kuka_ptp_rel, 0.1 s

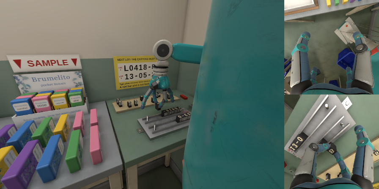R joints -14 70 9 125 71 -96 61, 272 -476 74, 0 0 -100, 82 -57 0, 18, tips 0 -16 123, 75 0 122, 0 15 123, -76 0 122. L joints 89 55 -49 111 -71 110 -10, 377 179 345, 0 0 -100, 0 -100 0, 126, tips 0 73 123, 73 0 123, 0 -73 123, -73 0 123. Torso joints 502. Base. Head -60 22. Camera 123 -80 284, 47 -80 -37, -86 -51 0

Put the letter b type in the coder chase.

R: PTP_REL {A1 -1.29, A2 -0.18, A3 0.84, A4 1.19, A5 -0.24, A6 0.08, A7 0.62}
R: GRIP(2.7)
R: SET_thumb({thumb_x 0.0, thumb_y -1.1, thumb_z 1.1})
R: SET_index({index_x 1.6, index_y 0.0, index_z 0.0})
R: SET_ring({ring_x -1.6, ring_y 0.0, ring_z -0.5})
L: PTP_REL {A1 0.00, A2 0.04, A3 0.02, A4 0.07, A5 0.03, A6 -0.01, A7 0.04}
